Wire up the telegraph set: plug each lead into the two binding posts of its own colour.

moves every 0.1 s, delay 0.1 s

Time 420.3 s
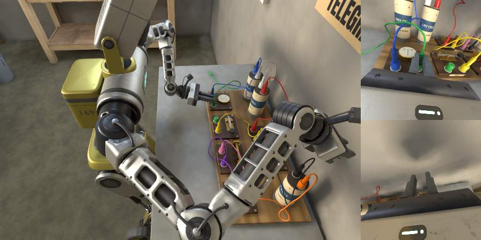C548 R603621331582558503504500400024e512625287 L540695453597519486486500401010e478639517

L500500500500500500500
hold
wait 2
L499500500500500500514
hold
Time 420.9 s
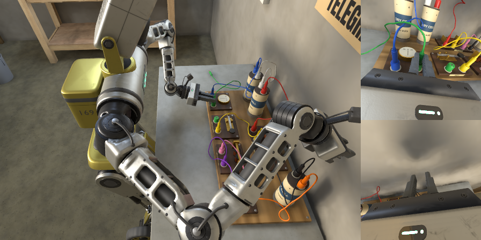C548 R603621331582558503504500400024e512625287 L540695453597519486486500401013e478639517

L500500500
hold
L498496501500500499500
L490487504500499497500
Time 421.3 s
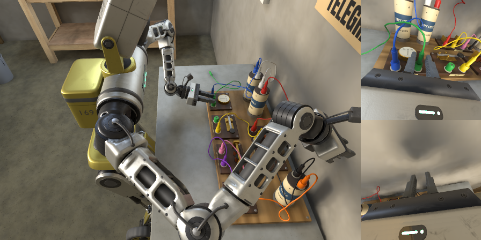C548 R603621331582558503504500400024e512625287 L540694454597518486486500401024e478639517

L485480507499500498500
L487476511499505502500
L492474514501509504500
L496475517505512503500
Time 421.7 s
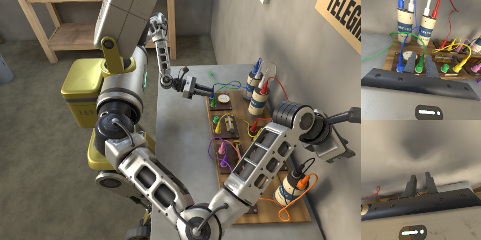C548 R603621331582558503504500400024e512625287 L535684458596520480480500402024e464628523

L500478519509514501500
L503481521514514500500
L504485523518514501500
L505488524521515503500
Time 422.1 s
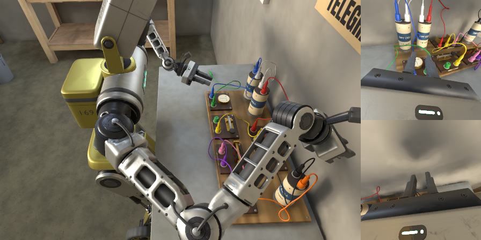C548 R603621331582558503504500400024e512625287 L535675467590527465460518410024e443616524

L506491526524514505500
L507495527526513507500
L506498526525512509500
L505500524524510511500e505486500
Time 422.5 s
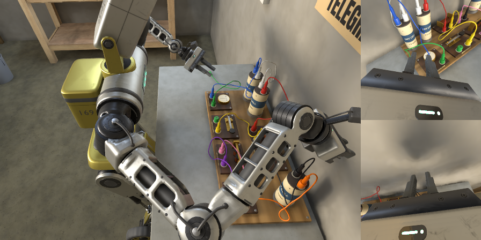C548 R603621331582558503504500400024e512625287 L538672479578549462440542432024e435611522

L505502524524508512500
L506504525524506513500
L507505526525505515500
L506508526525504517500
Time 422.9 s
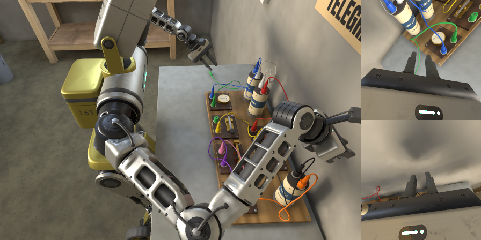C548 R603621331582558503504500400024e512625287 L541674490562575478425549456024e441610523

L506510525524502518500
L505513524523500519500
L504515524523498520500
L504518522524497521500
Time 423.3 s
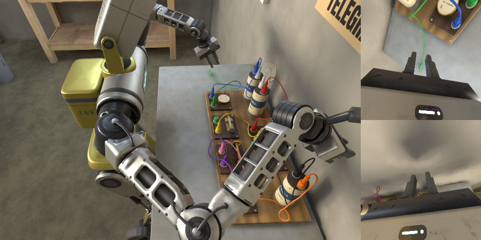C548 R603621331582558503504500400024e512625287 L543679501537592507412538473024e456618524

L503518520524497522500
L502516515524497523500
L501514511525497523500e554518482
L500512509525496522500
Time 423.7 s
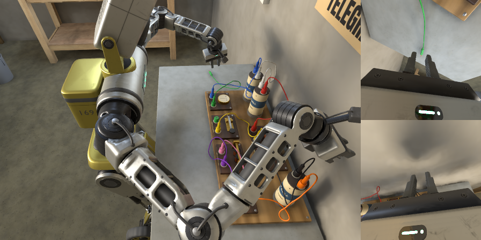C548 R603621331582558503504500400024e512625287 L544686508505591542404515478024e479628519

L500512510522495519500
L500520512515496513500
L500526514508498507500
L499526512503499503500
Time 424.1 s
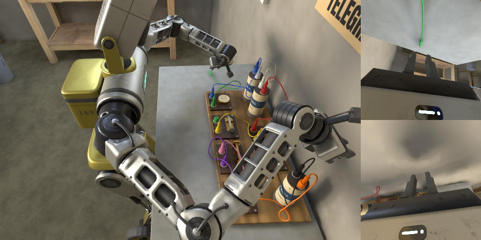C548 R603621331582558503504500400024e512625287 L544694513484577561403500474024e491634512

L499519508
L500510503
hold
hold
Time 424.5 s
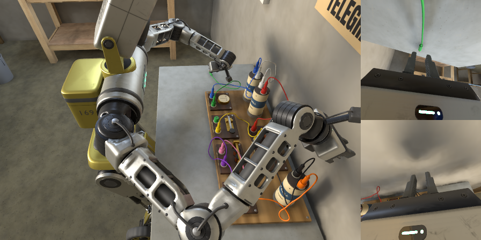C548 R603621331582558503504500400024e512625287 L544699515483577562403500474024e492636511

L498507508
L496514517500499500500
L495517520
L496517518
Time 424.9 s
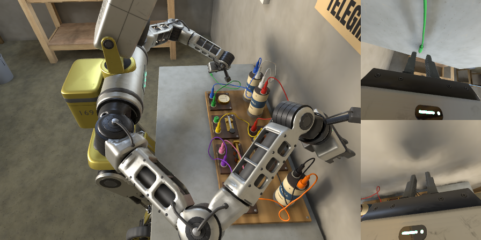C548 R603621331582558503504500400024e512625287 L543704521482577562404500473024e490637512

L496516515
L497515511
L499511506
L499508502
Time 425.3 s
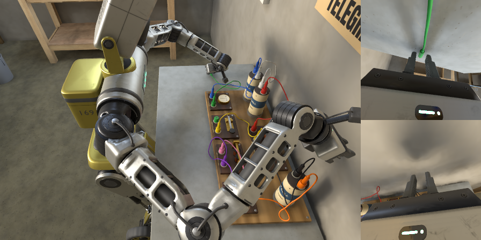C548 R603621331582558503504500400024e512625287 L542710526483577562404500473024e489638512

L500505500
hold
hold
L500501499500500500476
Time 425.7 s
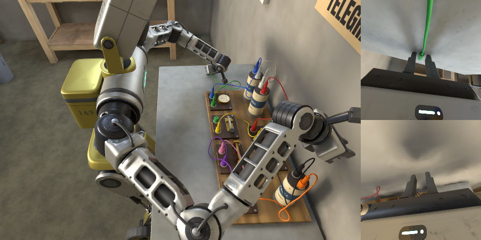C548 R603621331582558503504500400024e512625287 L541711526482577562404500473024e489639512

hold
hold
L500501500
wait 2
L500490498
